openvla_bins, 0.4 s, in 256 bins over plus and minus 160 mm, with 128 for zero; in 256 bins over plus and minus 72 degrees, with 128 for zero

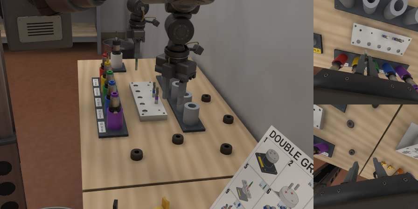R 48 -21 1054, -6 88 47, 79 33 -51, 43. L -86 -215 1540, -5 88 48, 21 48 -85, 8. Base. Camera 738, 6 -88 -47

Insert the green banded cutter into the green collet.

128 128 128 128 128 128 100 75 127 66 128 128 128 1 128 128 128
